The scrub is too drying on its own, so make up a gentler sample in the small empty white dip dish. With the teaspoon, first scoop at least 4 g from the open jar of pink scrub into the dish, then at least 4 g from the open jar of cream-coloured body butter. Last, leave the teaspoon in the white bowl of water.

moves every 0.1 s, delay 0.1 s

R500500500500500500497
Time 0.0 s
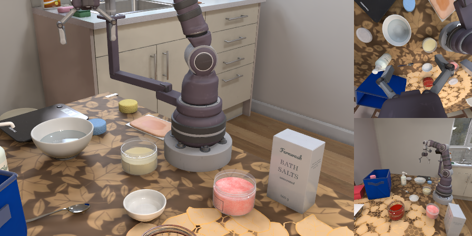C524 R451549456498600502594501535092e497514462

R499502496500497500500
R498506491499492501490
R496511483498485502500
R495516475497480503491
R493520469497476504500
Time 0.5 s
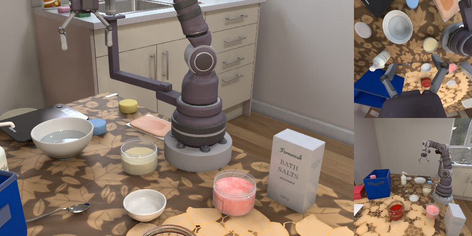C524 R450551453497600501590502543081e497514462

R493523465497475504490
R492525464497475504500
R493527464497475504489
R493528464497475505500
R493529465498475505489
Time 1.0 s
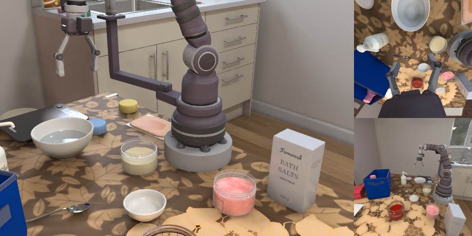C524 R447561439492600495569509572062e495515457

R493530466498474506500
R492531467498475506490
R493531468498475506500
R493532469499475506490
R493533470499475507500
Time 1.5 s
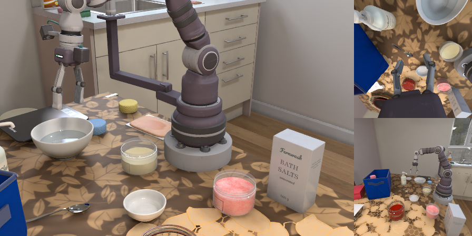C524 R445572427488599490543514589048e493517452

R494535471500475507495
R494536473500475508500
R494537474500475508500
R494538475500475508500
R495539476500475508500
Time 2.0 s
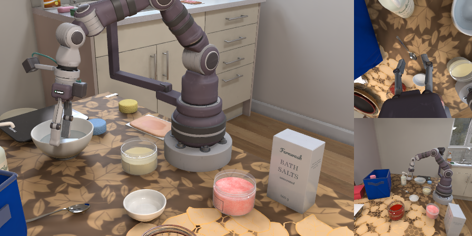C524 R442586416482597485509516598041e489522445

R496538478500476508500
R496537481500477508500
R497533484501479507500
R497527488501482506500
R498519492501488505500
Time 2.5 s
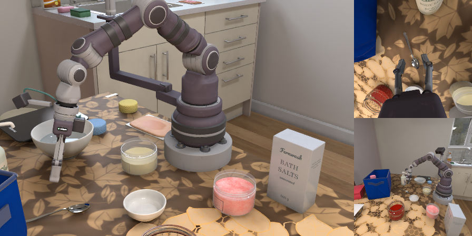C524 R441601407478595480475515596041e485530437

R499511495500493503500
hold
hold
hold
R500501500500500500497
R499506499
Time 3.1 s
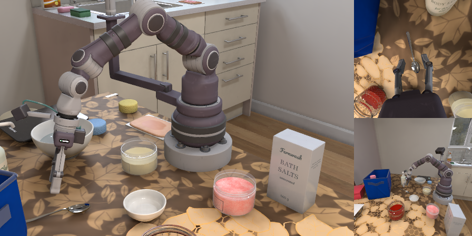C524 R440604406477595478468514594041e485532436

R498512498500500500494
R498519497
R497523496500501500496
R498525496
R498524497
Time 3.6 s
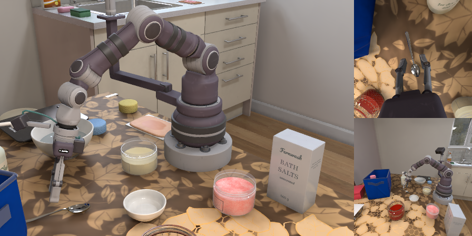C524 R440610405477595478469514594033e483535435

R499521498
R499517499
R499512500
R500508500
R500505500
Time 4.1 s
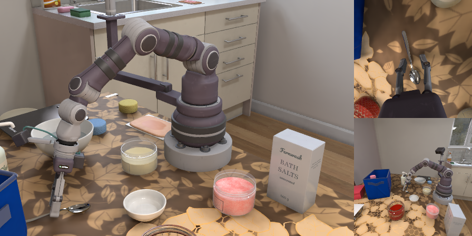C524 R439617405477595479469514594033e481541433

hold
hold
R500502500500500500467
hold
hold
hold
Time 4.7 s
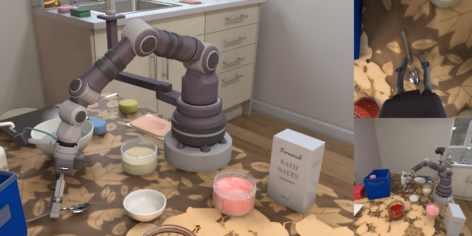C524 R439617405476595479470513594029e481541433

hold
hold
hold
hold
hold
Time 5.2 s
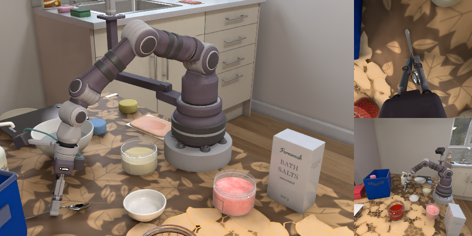C524 R439618405476595479469513594005e481542432

hold
R501497498500501499500
R502494497500504499500
R504490497501508499500
R505489497502512500500
R505490499503516500500
R505492501503520500500
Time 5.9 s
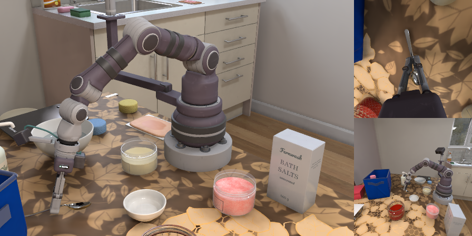C524 R440615404476595481476513596005e482540432

R505493503503523500500
R506495504503524500500
R506496504503524500500
R506496504503525500500
R505497504503525499500
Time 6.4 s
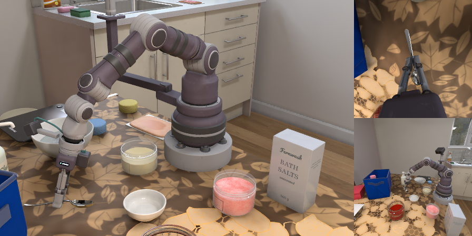C524 R442613405472596492504509599005e486538430

R505497505503525499500
R505498505503525499500
R506498504503525499500
R506499504503525499500
R506499504503525499500
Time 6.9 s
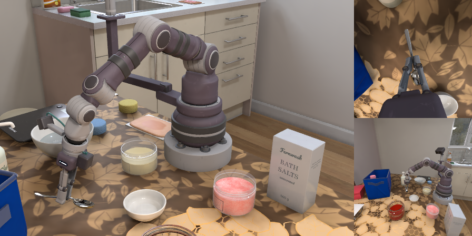C524 R444612406472596505537505593005e487539429

R506500504503525498500
R505500504502525498500
R505501504502525498500
R505501505502525498500
R505502505502525498500
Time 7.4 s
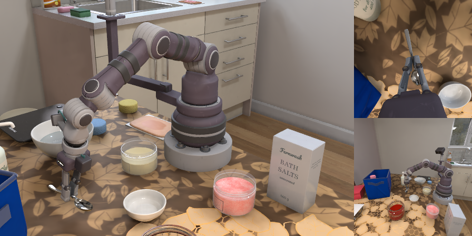C524 R446612408478596517566501576005e487542427

R505502505502525497500
R505502505502525497500
R506502504502525497500
R506503504501524497500
R505504505501525497500
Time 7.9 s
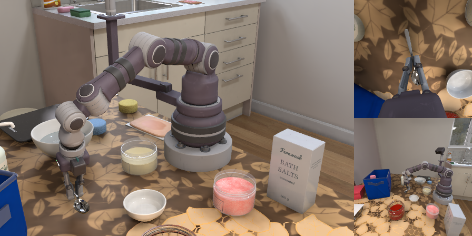C524 R448612410489596525587497550005e485546427

R505504505501525497500
R505505505501524497500
R505506504501523497500
R505507503501521498500
R504508503501517498500
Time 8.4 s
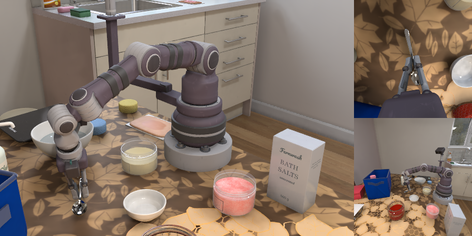C524 R450614412501596528598493519005e482551428

R503508502500514499500
R502507501500509499500
R501506501500506499526
R500504500
hold
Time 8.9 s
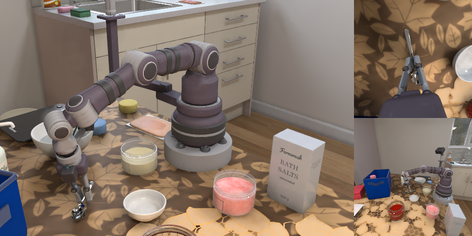C524 R451617412508596528600491501005e481555428

R500501500
hold
hold
hold
hold
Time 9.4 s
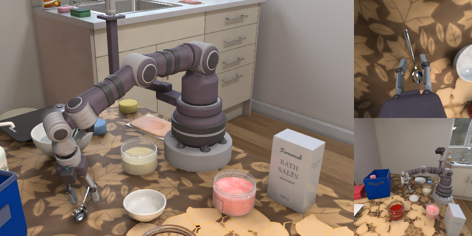C524 R451618412509596528600491500032e480556428

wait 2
R500498500498501500500
R499495501495501500500
R499493502491502499500
R499493504486502498500
R498494505482503497500
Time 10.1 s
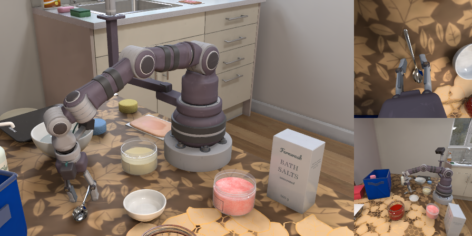C524 R451616413510597522600490499032e480553430

R498495505478504497500
R498496505476505497500e480479544
R498496505475505497500
R498497505475505497500
R497496505475504497500
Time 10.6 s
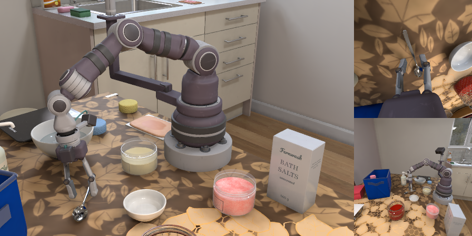C524 R450615415515599492599485497032e473543443

R498497505476504497500
R498498505478504497500
R498498504482504497500
R499499503487503498500
hold
